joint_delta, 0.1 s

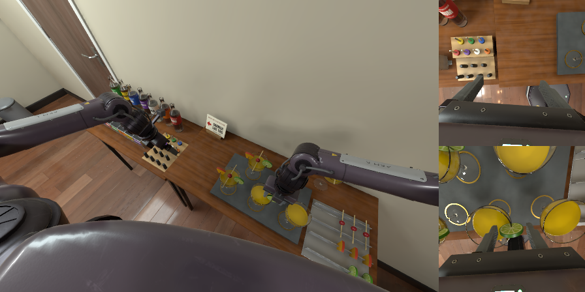R joints 75 41 -106 109 -69 -19 -7, 376 -148 168, 0 0 -100, -30 -95 0, 55. L joints 64 77 -81 106 -59 -10 90, 473 343 242, 27 -13 -96, -43 -90 0, 110. Torso joints 938. Base. Camera 127 18 818, 56 13 -81, 23 -97 0

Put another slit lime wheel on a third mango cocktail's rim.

R501500501501498501502500 B500500500
